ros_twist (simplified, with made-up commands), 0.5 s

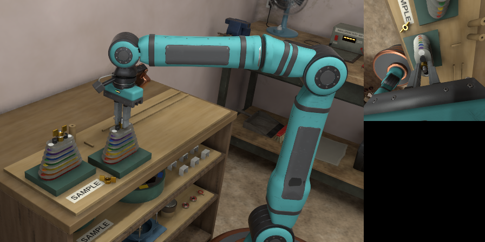R 459 345 153, 0 0 -100, 99 10 0, 18. Camera -362 1136 772, 53 -71 -47, -76 -64 10

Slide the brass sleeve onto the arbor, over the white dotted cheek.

twist: {linear: {x: 0.000, y: 0.000, z: -0.001}, angular: {x: 0.00, y: 0.00, z: 0.00}}
gripper: {position: 0.033}
